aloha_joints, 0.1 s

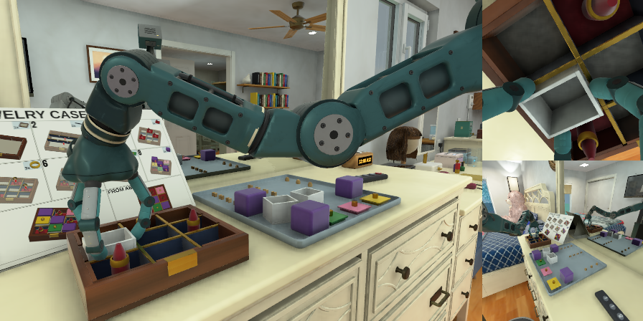R joints -59 56 58 -18 -79 -154, 424 515 61, 0 0 -100, -86 -52 0, 60, tips 0 -38 152, 33 19 152, -33 19 152. Torso joints 692. Base. Camera -12 586 238, 79 -59 -15, -60 -80 -2
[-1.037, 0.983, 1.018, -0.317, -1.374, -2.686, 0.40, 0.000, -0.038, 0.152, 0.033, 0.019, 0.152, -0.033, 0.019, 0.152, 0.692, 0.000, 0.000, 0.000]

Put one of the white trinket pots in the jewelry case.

[-1.037, 0.983, 1.017, -0.317, -1.374, -2.686, 0.40, 0.000, -0.039, 0.152, 0.034, 0.019, 0.152, -0.034, 0.019, 0.152, 0.692, 0.000, 0.000, 0.000]
